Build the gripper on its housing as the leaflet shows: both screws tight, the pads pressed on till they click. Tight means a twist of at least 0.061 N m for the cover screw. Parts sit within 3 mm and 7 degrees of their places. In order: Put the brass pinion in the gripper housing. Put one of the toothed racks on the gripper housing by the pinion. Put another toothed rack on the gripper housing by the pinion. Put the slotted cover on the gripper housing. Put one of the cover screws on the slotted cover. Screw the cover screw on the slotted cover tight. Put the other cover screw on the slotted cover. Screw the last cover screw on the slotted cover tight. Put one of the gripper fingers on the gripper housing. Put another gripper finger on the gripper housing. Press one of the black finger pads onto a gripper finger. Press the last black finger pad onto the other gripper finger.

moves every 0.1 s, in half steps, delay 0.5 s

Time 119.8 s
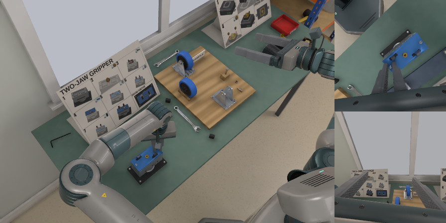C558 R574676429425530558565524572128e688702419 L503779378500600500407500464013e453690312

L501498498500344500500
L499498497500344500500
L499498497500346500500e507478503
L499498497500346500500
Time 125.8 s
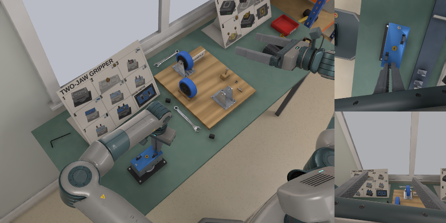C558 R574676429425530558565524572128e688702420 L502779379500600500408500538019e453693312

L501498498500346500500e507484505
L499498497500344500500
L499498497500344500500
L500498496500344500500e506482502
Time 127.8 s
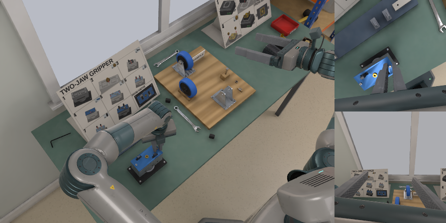C558 R574676429425530558565524572128e688703420 L503779379500600500587500549013e459676314

L499496497500352500500
L500498496498390499500
L501498498500442500488
L501498498500518500500
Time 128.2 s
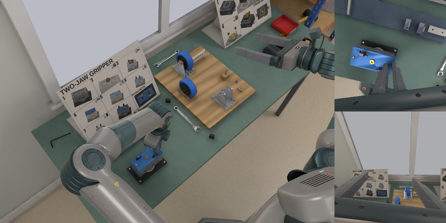C558 R574676429425530558565524572128e688703420 L503779379500600500523500597013e462671315

L502498496500580500500
L502498496500624500500e478534495
L502498496500644500500
L502498496500654500500
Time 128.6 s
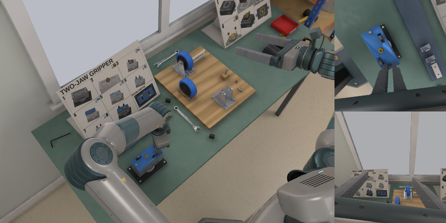C558 R574676429425530558565524572128e688703420 L502779378500600500453500588012e465667316

L502498496501656498500
L502498496501656498500e479538493
L502498496501656498500
L502498496501656498500
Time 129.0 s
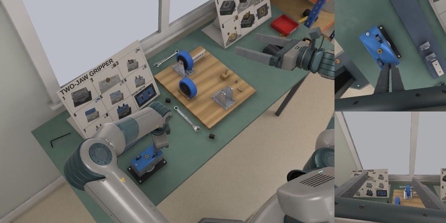C558 R573676429425530558565524572128e688703420 L502779379500600500488500599007e462670315

L502498496500656500500
L500498496500656500500e486532497
L500498496501656498500
L500498496501656498500
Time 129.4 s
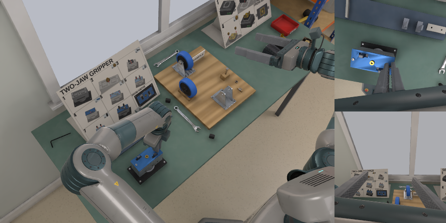C558 R573676429425530558565524572128e688703420 L502779379500600500564500577007e459676314

L500498496501656498500e489528495
L500498496500656500500
L500498496500656500500
L500498496500656500500
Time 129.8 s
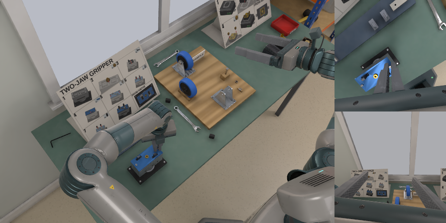C558 R574676429425530558565524572128e688702420 L502779379500600500600500505007e457680314

L500498496500656500500e494522500
L500498496500656500500
L500498496500656500500
L500498496500656500500
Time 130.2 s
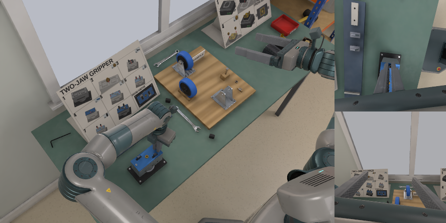C558 R574676429425530558565524572128e688703420 L503779379500600500572500430007e455684313

L500498496500656500500e497518501
L500498496500656500500
L500498496500656500500
L500498496500656500500
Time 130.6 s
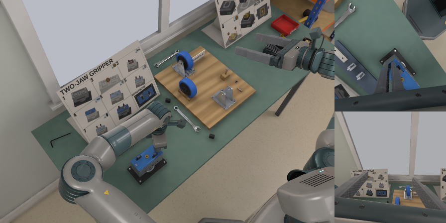C558 R574676429425530558565524572128e688702420 L503779379500600500497500400007e454688312

L499498497500656500500e496514498
L499496497500656500500
L499496497500648500500
L499496497500610500500
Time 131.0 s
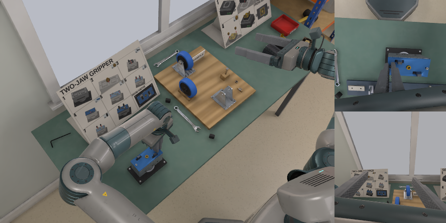C558 R574676429425530558565524572128e688703420 L503779379500600500425500434007e453690312

hold
hold
L502496496502510501500
hold
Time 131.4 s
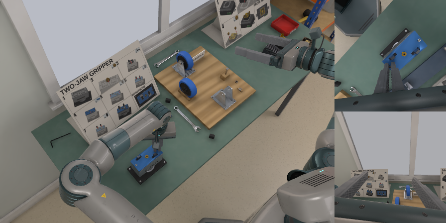C558 R574676429425530558565524572128e688703420 L502779379500600499401500510007e453693312

hold
hold
L502496496501454498514e502492501
L502496496501408498506
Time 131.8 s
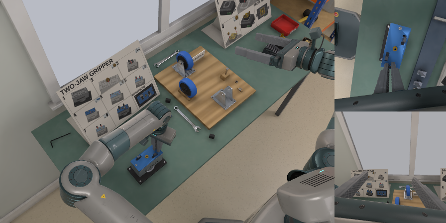C558 R574676429425530558565524572128e688703420 L502779379500600499411500546007e453694312

L499498497498370499500
L499500497498354499500
L499500497498348499500e505488504
L501500498500346500500
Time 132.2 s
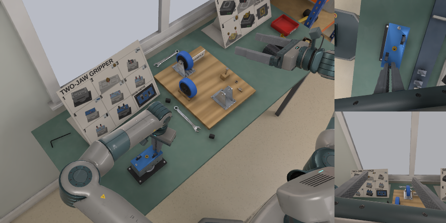C558 R573676429425530558565524572128e688703420 L502779379500600500411500546012e453693312

L501498498500344500500
L501498498500344500500
L499498497500344500500e506482502
L499498497500344500500
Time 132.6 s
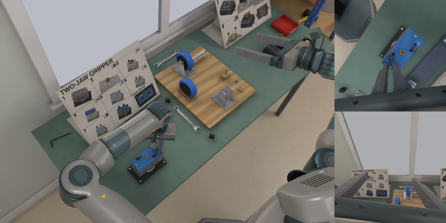C558 R574676429425530558565524572128e688703420 L502778378500600499401500484013e453691312

L499498497500346500500
L502498496500346500500
L501498498500344500500e507478503
L501498498500344500500
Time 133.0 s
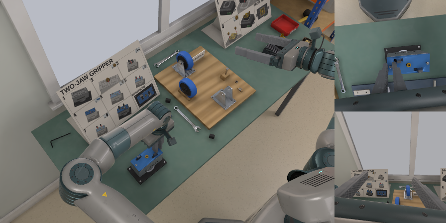C558 R574676429425530558565524572128e688703420 L503779379500600500444500417013e454689312

L499496497500344500500
L500498496500344500500
L499498497500344500500e509478504
L499498497500344500500
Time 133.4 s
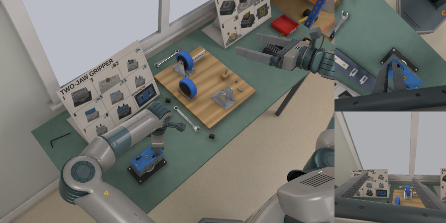C558 R574676429425530558565524572128e688703420 L503779379500600500523500403013e455686313

L501498498500346500500
L501498498500346500500e514474508
L501498498500346500500
L499498497500344500500
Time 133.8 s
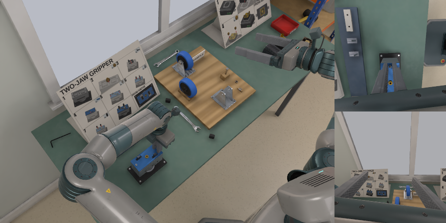C558 R574676429425530558565524572128e688703420 L502778379500600500587500451013e456682313

L500498496500344500500e517470507
L500496496500344500500
L500498496500344500500
L501498498500344500500e525466513
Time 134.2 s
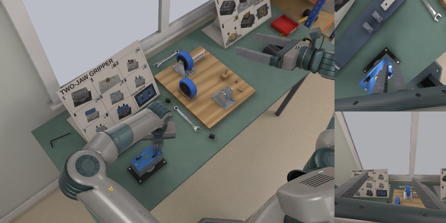C558 R574676429425530558565524572128e688703420 L503779379500600500596500530013e458678314

L501498498498344499500
L499498497498352499500
L499498497500390500500
L499498497500442500487
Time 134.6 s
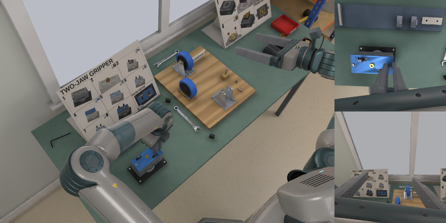C558 R574676429425530558565524572128e688703420 L502779378500600500543500590013e460673314

L499498497500518500500
L499498497500580500500
L500498496500624500500e482532497
L500498496500644500500
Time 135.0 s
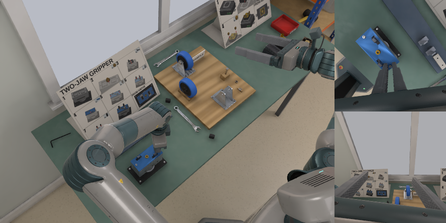C558 R574676429425530558565524572128e688703420 L503779378500600500465500594013e464668316

L502498496500652500500
L502498496500654500500
L502498496501656498500
L502498496501656498500e483536495
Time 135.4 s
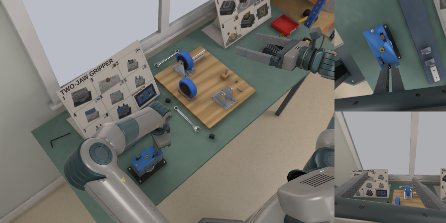C558 R574676429425530558565524572128e688703420 L502779379500600500471500596008e463670315

L502498496501656498500
L500498496503656499500
L500498496501656498500
L500498496501656498500e488530497
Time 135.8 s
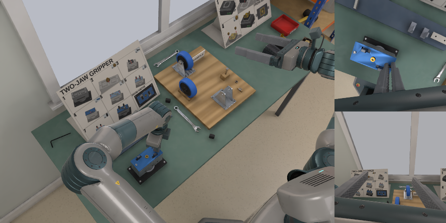C558 R574676429425530558565524572128e688703420 L502779379500600500548501588008e460675315

L500498496500656500500
L500498496500656500500
L500498496500656500500
L500498496500656500500e494524500
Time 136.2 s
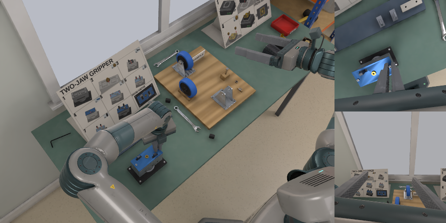C558 R574676429425530558565524572128e688703420 L502779379500600500597500524008e457680313

L500498496500654500500
L500498496500654500500
L500498496500656500500
L500498496500656500500e496520500
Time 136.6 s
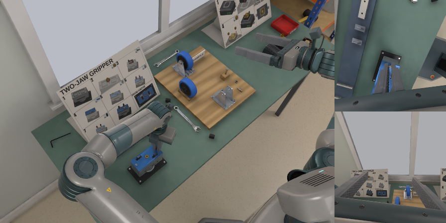C558 R574676429425530558565524572128e688702420 L502779379500600500584500445008e455684313

L500498496500656500500
L500498496500656500500
L500498496500656500500
L500498496500656500500e499514502
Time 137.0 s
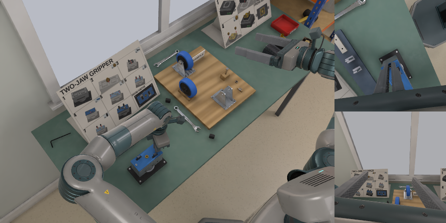C558 R574676429425530558565524572128e688703420 L502779379500600500517500402008e454687312

L500498496500656500500
L500498496500656500500
L500498496500656500500
L500498496500648500500e499514502
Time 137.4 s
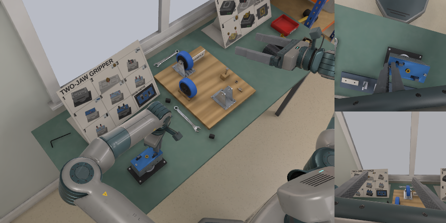C558 R574676429425530558565524572128e688702420 L502779379500600500439500421008e453690312

L500498496500610500500
hold
L500496496500528500500
hold
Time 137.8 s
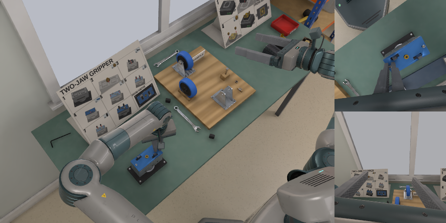C558 R574676429425530558565524572128e688703420 L502779379500600500400500491008e453692312

hold
hold
L500496496500454500515
L500496496500408500505
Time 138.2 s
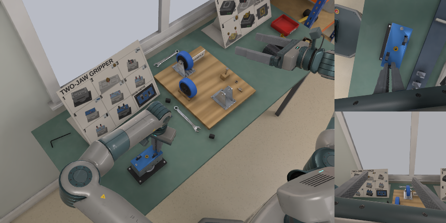C558 R574676429425530558565524572128e688703420 L502779379500600500411500545008e453693312

L500496496500368500500e505488504
L500496496498350499500
L500498496498344499500
L501498498498344499500e508486508
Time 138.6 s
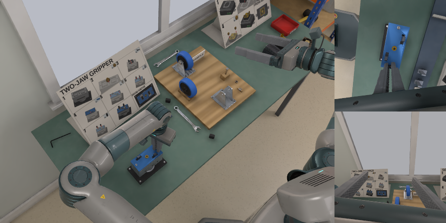C558 R574676429425530558565524572128e688703420 L502779379500600500412500547008e453693312

L501500498498344499500
L501498498500344500500
L501498498500344500500e508480506
L501498498500344500500
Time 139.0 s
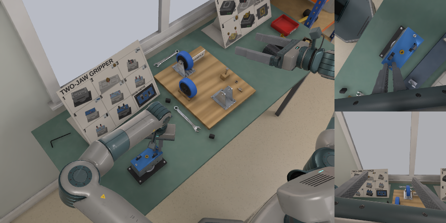C558 R574676429425530558565524572128e688703420 L502778378500600500401500485013e453692312

L501498498500344500500
L501498498500344500500
L499498497500344500500
L499498497500344500500e507478503
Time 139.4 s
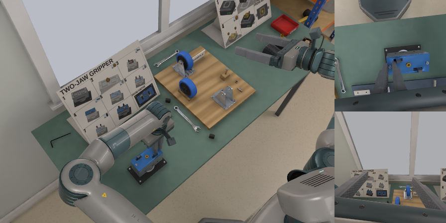C558 R574676429425530558565524572128e688703420 L502779378500600500444500417013e454689312

L499498497500344500500
L500498496500344500500
L502498496500344500500
L499496497500344500500e511474505
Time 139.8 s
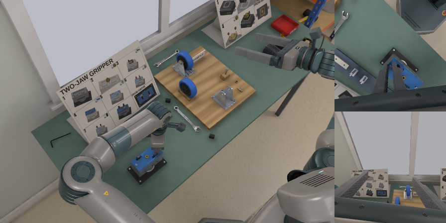C558 R574676429425530558565524572128e688703420 L503779379500600500523500403013e455686313

L501498498500344500500
L501498498500344500500
L501498498500344500500
L499498497500344500500e513474505
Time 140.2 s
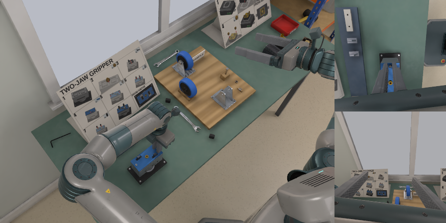C558 R574676429425530558565524572128e688703420 L502779379500600500587500451013e456683313

L499498497500344500500
L499498497500344500500
L500498496500344500500e522464509
L501498498500344500500
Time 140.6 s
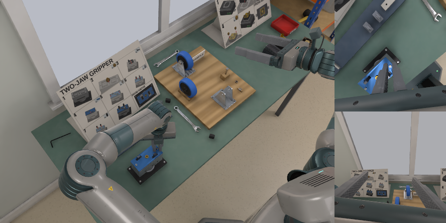C558 R574676429425530558565524572128e688703420 L503779379500600500595500530013e458679314

L499498497500344500500
L499498497498352499500
L499498497500390500500
L500498496500442500488
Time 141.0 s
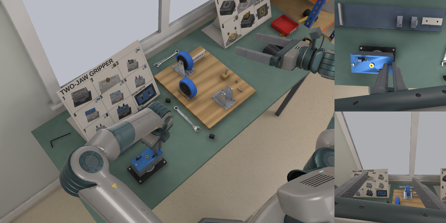C558 R574676429425530558565524572128e688703420 L502779379500600500542500591013e460674315

L501496498500516500500
L500498496500580500500
L500498496500624500500
L500498496500646500500
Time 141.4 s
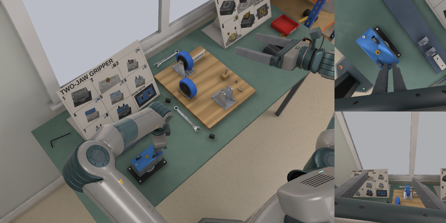C558 R574676429425530558565524572128e688703420 L502779379500600500464500593013e463669316

L502498496500652500500e482536497
L502498496500654500500
L502498496501654498500
L502498496501656498500
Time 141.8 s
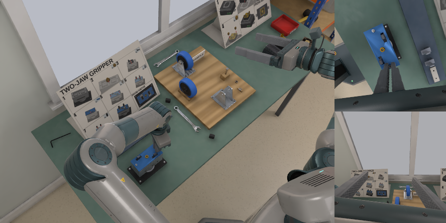C558 R574676429425530558565524572128e688703420 L502779379500600500470500595007e462670315

L502498496501656498500e484534496
L500498496501656498500
L500498496501656498500
L500498496500656500500
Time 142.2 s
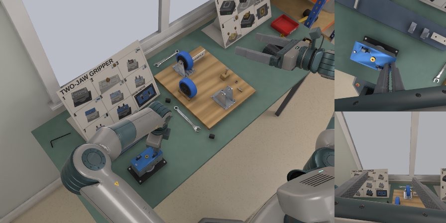C558 R574676429425530558565524572128e688703420 L502779379500600500547500588007e459676314

L500498496500656500500e492526499
L500498496500656500500
L500498496500656500500
L500498496501656498500
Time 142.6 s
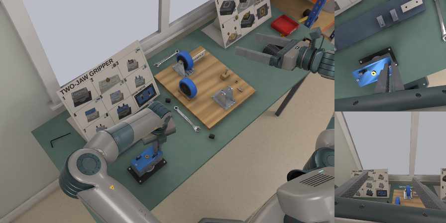C558 R574676429425530558565524572128e688703420 L502779379500600500597500525007e457680313

L500498496501656498500e494522500
L500498496501654498500
L500498496500654500500
L500498496500656500500
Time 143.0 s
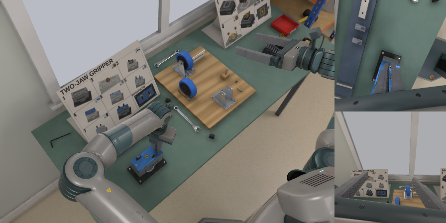C558 R574676429425530558565524572128e688703420 L502779379500600500584500446007e455684313

L500498496502656501500
L500498496500656500500e497516501
L502498496500656500500
L500498496500656500500
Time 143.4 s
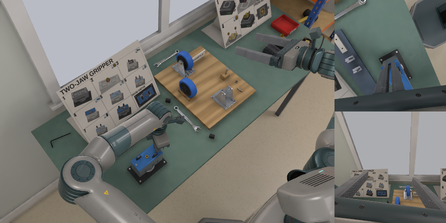C558 R574676429425530558565524572128e688702420 L502779379501600500518500402007e454687312

L500498496500656500500
L500498496502656501500e499514502
L500498496502656501500
L499498497502650501500
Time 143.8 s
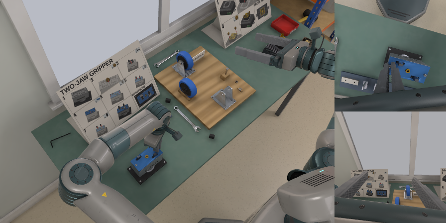C558 R574676429425530558565524572128e688702420 L502779379501600500440500420007e453690312

L501498498500612500500
L501498498
hold
hold
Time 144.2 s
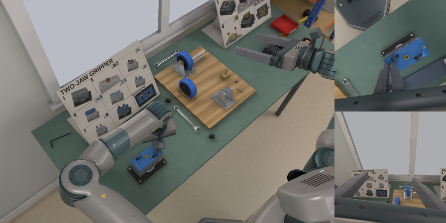C558 R574676429425530558565524572128e688702420 L503779378500600499401500489008e453693312

hold
hold
L501498498501502498514
L501498498501502498510
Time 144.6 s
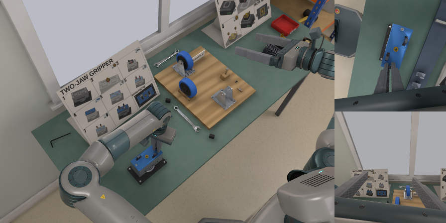C558 R573676429425530558565524572128e688703420 L502779378500600499410500544007e453694312

hold
L499498497502500501500
hold
hold
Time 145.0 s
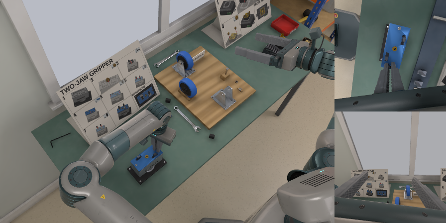C558 R574676429425530558565524572128e688703420 L502779378500600499411500546007e453694312

hold
hold
hold
hold
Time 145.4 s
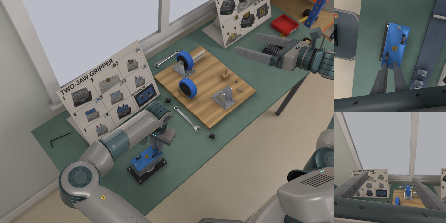C558 R574676429425530558565524572128e688703420 L503779379500600500412501547017e452694312

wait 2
L500480500498496499500
L499462502497488501500
L499456508495468502500
L499464513492444503517e524470525
L499478519488424504500
L499488523486414503500
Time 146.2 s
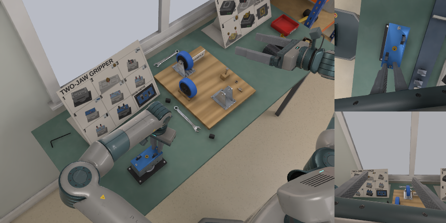C558 R574676429425530558565524572128e688703420 L502778379500600500412500547017e452694312

L498496525485408500500
L498498525483408499500
L498502525484406498500
L499502523484406496500e522506526
